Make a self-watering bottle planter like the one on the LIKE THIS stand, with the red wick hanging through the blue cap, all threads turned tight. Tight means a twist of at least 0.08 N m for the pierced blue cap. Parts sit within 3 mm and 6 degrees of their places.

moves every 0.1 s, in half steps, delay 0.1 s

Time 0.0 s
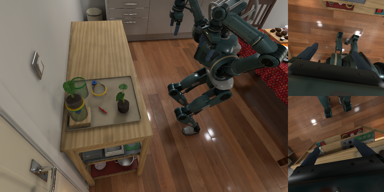C550 R563643511500600499510499400110e591604580 L593633438500600499490501599110e653604399

hold
B503501504
B511503513
B522505526
B533509539
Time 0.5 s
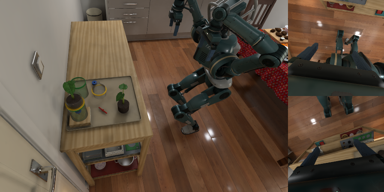C550 R559643506500600499514499401110e584604576 L592633434499600499486501599110e652604398

B543512551
B550514561
B556516568
B560518573
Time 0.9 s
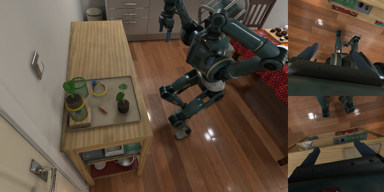C550 R540643482500600499531499405110e553604554 L585633416500600499469501595110e651604391

B563519575
B563519576
B560519574
B556518569
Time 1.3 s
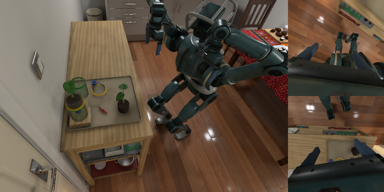C550 R522644445501600499551499414110e518604519 L581633392500600499448501586110e651604382

B551515562
B544512553
B535509542
B524507530
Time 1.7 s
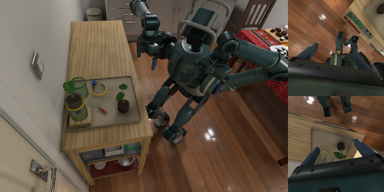C550 R515644417501600500564499424110e499604489 L581633374500600499435500576110e652604376

B513504517
hold
hold
hold
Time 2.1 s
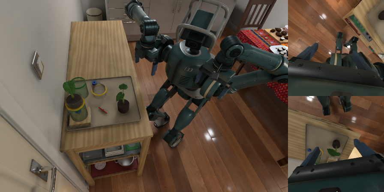C550 R515643412501600499567499426110e496604484 L582633371500600499433501574110e653604375

hold
hold
R483512509500528500460
R462524517500554500460
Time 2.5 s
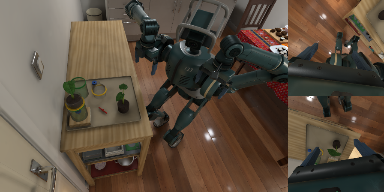C550 R514644413501600499561499421108e496604485 L582633371500600499433501574110e653604375

R439538527500566500460e488506541
R423548535500566500460e484510547
R416552539500566500460e470524548
R416552539500566500467e462534543
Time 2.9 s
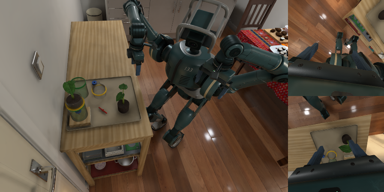C550 R498654419501600499516499401072e492607494 L582633371500600499433501574110e653604375

R416554539502566500500e458542538
R416554539502564500500e461544537
R416554539502564502500e463546535
R416554537500566502500e467546533
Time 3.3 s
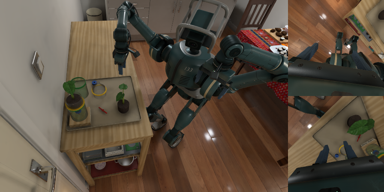C550 R480665427501600500468500405048e483616502 L582633371500600499433501574110e653604375

R416554537500566502500e469548531
R416552537500566502500e473548530
R416552537500566500500e474550526
R416552537500566500500e476548522
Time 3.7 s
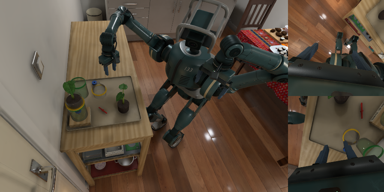C550 R462677435501600499426500432048e477627509 L582633371500600499433501574110e653605375

R416554539502566502500e478548520
R416556537502564502500e482546517
R421560535500564502500e483546513
R429564532500566502500e483548511
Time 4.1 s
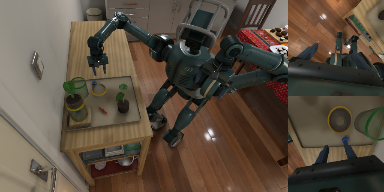C550 R444689443501600500403501475048e473637512 L582633371500600499433501574110e653605375

R446564523500564502500e488534505
R467562515500556502500e492530505
R483552507500534502500e492530503
R496538502e494524503
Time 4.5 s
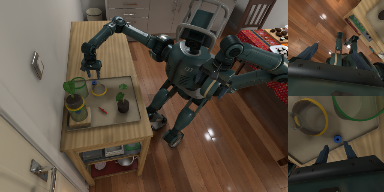C550 R436702447500600500401500514048e470644513 L582633371500600499433501574110e653605375

R500520500
hold
hold
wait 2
R498506500
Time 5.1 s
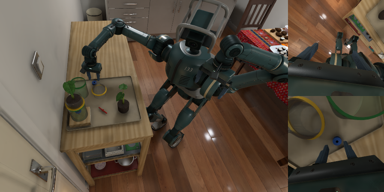C550 R435705447500600500401500514048e470646513 L582633371500600499433501574110e653604375

R498514500
R496522500
R494526499
R496530502
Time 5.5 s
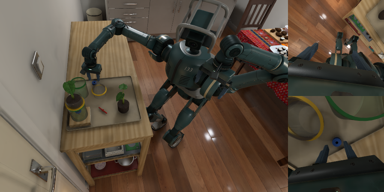C550 R435708447500600500401500514048e469647513 L582633371500600499433501574110e653604375

R498530500
R498526500
R498518500500500500460
R500508500500500500460
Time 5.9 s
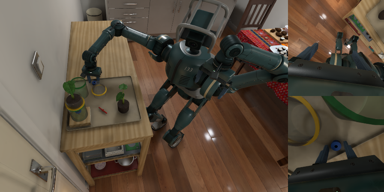C550 R434714447500600500401500514048e469649512 L582633371500600499433501574110e653604375

R500502500500500500460
R500500500500500500462
hold
hold
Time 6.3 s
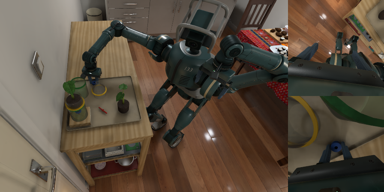C550 R434715447500600500401500514032e469649512 L582633371500600499433501574110e653604375

R500496500
R500480500500494500500
R500456500500480500500
R500428500500448500500
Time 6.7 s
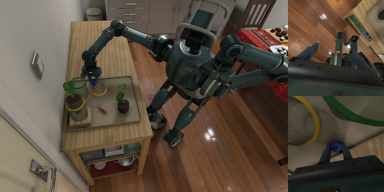C550 R434710447500600500400500508032e469648513 L582633371500600499433501574110e653604375

R500406500500416498500e508470499
R500398496500400498500
R503400490502398500500
R512408473502398500500
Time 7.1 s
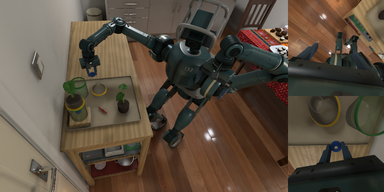C550 R434690446500600500418500443032e470642511 L582633371500600499433501574110e653604375

R522420454502396498500
R530448432500396498500e499472444
R537478419500396498500e497480438
R535502423500396500500e497492444
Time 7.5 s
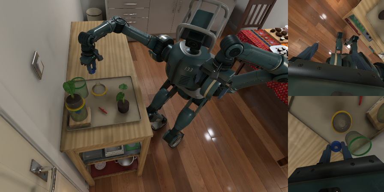C550 R441678433500600500480500402032e470637500 L582633371500600499433501574110e653604375

R530514436500402500500
R517522461500426498500
R508526483500456498500
R503518494498480500500
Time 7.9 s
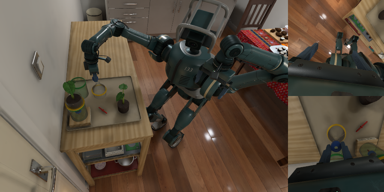C550 R445682424500600501535500406032e469638493 L582633371500600499433501574110e653604375

hold
R500500500500500500500
hold
hold
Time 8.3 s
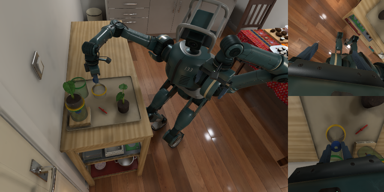C550 R445683423500600500537500407032e469639493 L582633371500600499433501574110e653604375

hold
hold
R508506503
R516512505
R512518505
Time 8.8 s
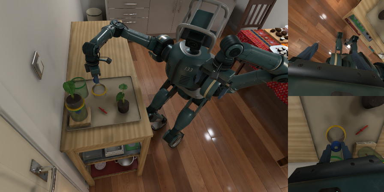C550 R447684424500600500537500407032e469639495 L582633371500600499433501574110e653604375

R504520502
R500522500
R500520500500508500500
R500512498500546500500
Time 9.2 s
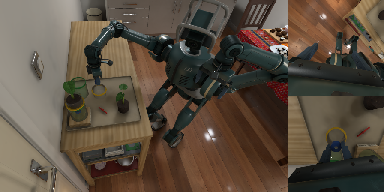C550 R447687424500600500535500406032e468641496 L582633371500600499433501574110e653604375

R500510498500590500500e504490498
R500510498500612500500
R500510498500616500500
R498510496500616500500
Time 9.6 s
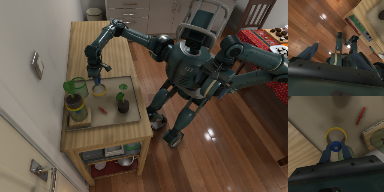C550 R448688424500600500463500407032e469639495 L583633371500600499433501574110e653605375

R498510496500616500500e504488496
R498510498500618502500e506484497
R496510498500618502500e504490498
R496508498500616502500e504490498
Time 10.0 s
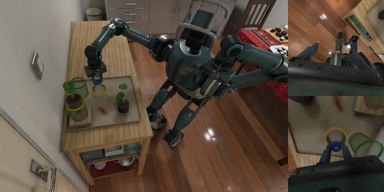C550 R448688423500600500406500467032e470636495 L583633371500600499433501574110e653604375

R496508498500616502500e504488496
R496508500500618502500e506486499
R496508500498610502500e506488499
R496508500500570502500
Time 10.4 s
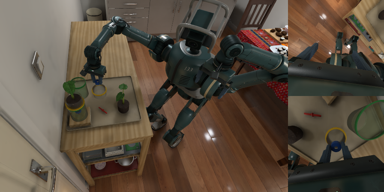C550 R447688423500600500412500548032e472633494 L583633371500600499433501574110e653604375

hold
R498508498500506500500
hold
R498508500
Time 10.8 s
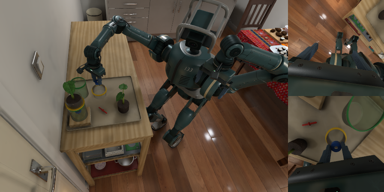C550 R447688423500600500418500558032e472633494 L582633371500600499433501574110e653605375

R498506500 L496500500502494502486
R498490500 L482498504515466509500e500508482
R498466498500498500500 L463496511529434517500e500510478
R503436494491486493500 L442496515539418517500e490510473
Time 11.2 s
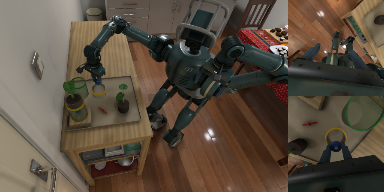C550 R447685423500600500418501557032e472631494 L578633372492599509417489555096e653606372

R507416495481470486500 L430492518543418516500e483510470
R505408494470456479500 L422490519547418510500e477510464
R509406491460448476500 L422490519552420505500e477512464
R515408489454446478500 L422490517556424501500e476508472
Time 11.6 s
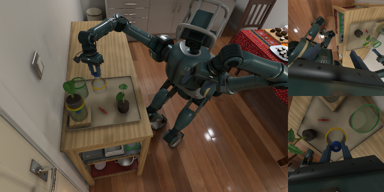C550 R448666422516597481407521529032e473631497 L563631376472591531404474491096e648608366

R523408488449446483500 L422488517558426497500e479504482
R537412487447446487500 L424488517563430492500e478506478
R551418488445448489500 L424488515567434488500e476504480
R565428488440452493500 L425488513569438486500e474510476
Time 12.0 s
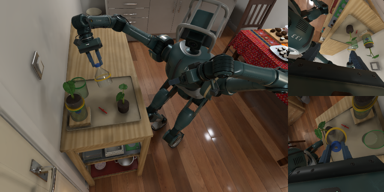C550 R456647420538582457408533479032e472633500 L546628380455573551423496437096e643608361

R575436489438456497500 L424486515572442482500e472510475
R583442489436460498500 L426484518576450479500
R587448488434464500500 L426486520579454475500e466510475
R587450490429468504500 L428488522581460473500e464516473
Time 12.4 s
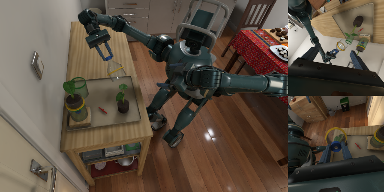C550 R473634418555556438420514441032e471641510 L530625383442549565455547424096e636610356

R585450489429472506500 L432486524583464471500e464514477
R575454493427478508500 L443488527583472469500e468514479
R563460494427482508500 L455488528585478469500e474518476
R545468494427488510500 L468490523587484468500
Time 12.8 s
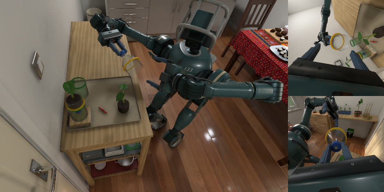C550 R489624416565522427432474432032e470650519 L518622389435519574485591463096e628613351

R533476495431492510500 L480492518581490469500
R516486497455496506500 L491496509550496480500
L498496504519498494500
hold
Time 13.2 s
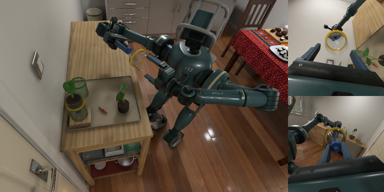C550 R493620416567500425436450443032e470656521 L515620391433500574501600501096e627617347

R500502500500500500500
hold
hold
hold
L495500508
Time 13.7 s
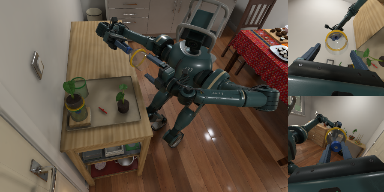C550 R493620416567500425436449443032e470656521 L515620391433500574500600501096e627618347

L491500515500502500497
L484502525500502500496
L479500530
L475500534500500500497
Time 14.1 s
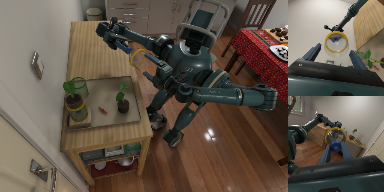C550 R493620416567500425436450443032e470656521 L512620396434500575500600501092e623617348

L475500532
L480502524500500500497
L486500517e482506496
L493500509e489508493
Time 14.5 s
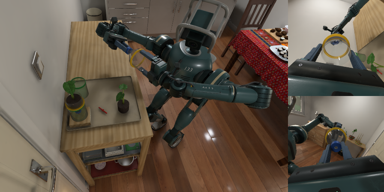C550 R493620416567500425436449442032e470656521 L507620402434500575500600501086e618616348

L498500502e496504496
hold
L500500500500500502497
L500500500500500500496
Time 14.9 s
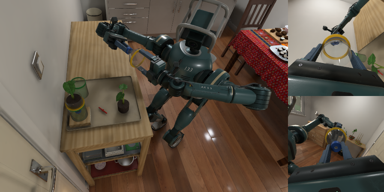C550 R493620416567500425436449443032e470656521 L507620402434499575500600501083e617617347

L500500500500500500497
hold
L500500500500500500497
hold
hold
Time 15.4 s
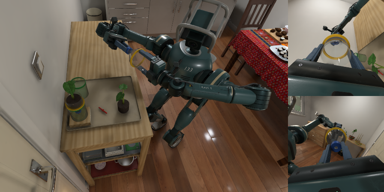C550 R493620416567500425436450443032e470656521 L507620402434499575500600501079e617617347

hold
R500500500531500467500 L500500500480500522500
R502500500560500431500 L500500500460500545500
R502500500573502418500e507480509 L500500500453500554500
R502500500574500416500 L498500500453500554500
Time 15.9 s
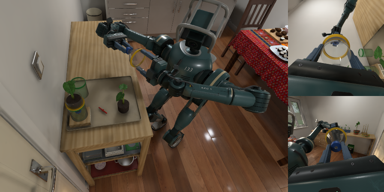C550 R493620416566500425425501434032e471654522 L507620402434499575474594478079e617620345

R500500500574500416500 L498500500453500552500
R500500500576500416500e507480509 L498500500453500552500
R502498500576500416500 L500500502451500554500
R502500500573502418500 L500500502451500554500
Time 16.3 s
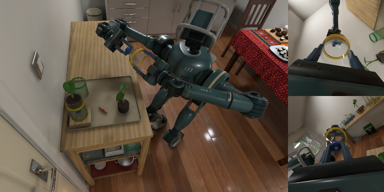C550 R493620416567500426450574455032e472650523 L507620402434499575442564450079e616624342

R502500498574502416500 L498502500453500554500
R500500498574502416500 L498500500453498554500
R500500498576500416500e508480505 L498500500451498554500
R502500500574500416500 L498500502451498552500
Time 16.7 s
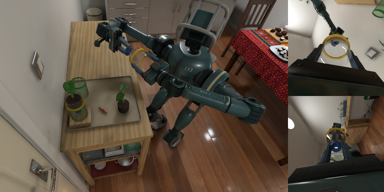C550 R493620415567500426507600506032e473647524 L507620402434499575425515435079e615629339

R502500500574502416500 L498500502453500552500
R502500500574502416500 L500500502453500554500
R502500498574500416500e508478503 L500500502453500554500
R500500498576500416500 L500500502453500554500e496510496
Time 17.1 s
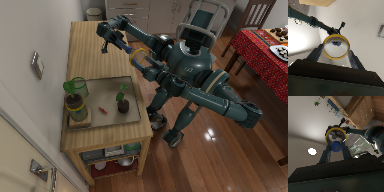C550 R494620416567500425559561553032e475644525 L507620402434499575431462438079e613634337

R500500498576502416500 L500502502453500554500
R500500500574502416500 L500502504451500554500e498502500
R500500498574502416500 L500500502451500552500e500496502
R500498498572502418500 L500500504453500552500e498498500
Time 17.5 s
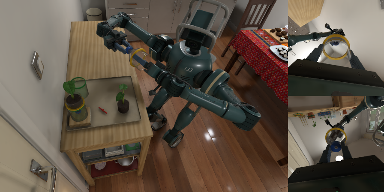C550 R494620415567500426573482566032e477640526 L507620402434499575455421459079e613634337

R500500498562502429500 L500502502460500545500
R500500498549502446500 L502502504469502533500
R500500498529502468500 L502500504480502518500
hold
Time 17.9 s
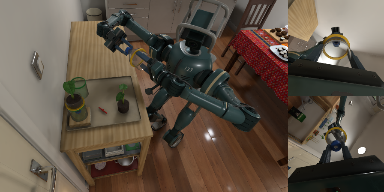C550 R494620415567501425557435550031e478637526 L507620402434499575478405479080e612636336

R500500500502500496500
hold
R500500500500500498515
hold
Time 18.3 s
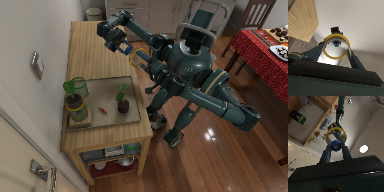C550 R494620415566500425556434550031e478637526 L507620402434499575478405479079e612636336

hold
L498500498500500502500
R498500502 L502500496
R485504513 L516502481
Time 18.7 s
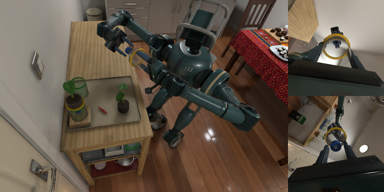C550 R494620415567500425556434550046e478637526 L507620402434499575478405479079e612636336

R470510519502500504500 L531504463
R455538504506498519500e499490488 L549510440493500493500
R448566479513498537500e493474463 L563520423485500485500
R451580462518496550500e485476444 L570526414474500478500
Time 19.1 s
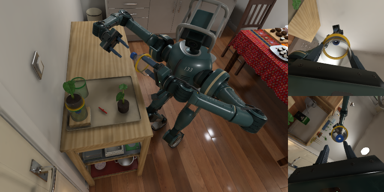C550 R485628416566512426564440548046e478636524 L517623390434506575474405485079e625637336

R456584452520494552500 L570532412466502471500
R458586448518490552500 L570532412463502467500
R458584448518488552481 L570534412463500467500
R458582448520486550500e489484417 L572534410461500466500
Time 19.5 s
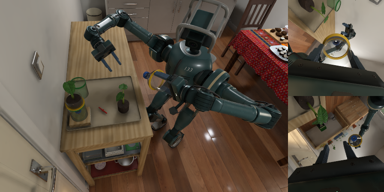C550 R476646405560546434580462546041e475630508 L532630372439539569453412509079e636633339

R458580450522486548500e492488413 L572534410461500466500
R458582452522484548500 L572532408461500466500
R458582454522482548500 L574532408461502464500
R461586460524478546500 L574530408461502464500e499488508
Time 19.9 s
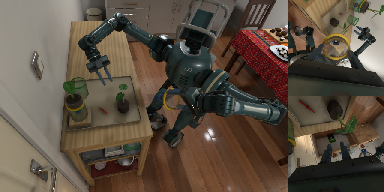C550 R467664394545574451584484552027e474628489 L548637352453570553433432531079e639630342

R465590467524478544500e505510418 L574530408461500466500
R472594475526476542500e504516428 L575528406461500466500
R477596486527476540500e504518436 L577526406461502466500
R482598496529474539500e505522446 L577526404461502466500
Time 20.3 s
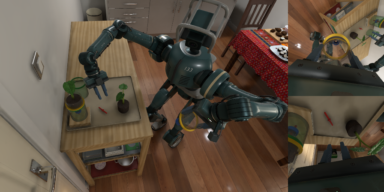C550 R461684389525593473576499565027e475631473 L564643332473591530420461546079e640628343

R488598505531474537500e504524450 L573526406461502464500e499484510
R491584507531474535500e508522453 L561520421461500464500e498470520
R493570507527476531500 L547512442463500469500e498462526
R495552506519486518500 L527504468476502480500e498474518
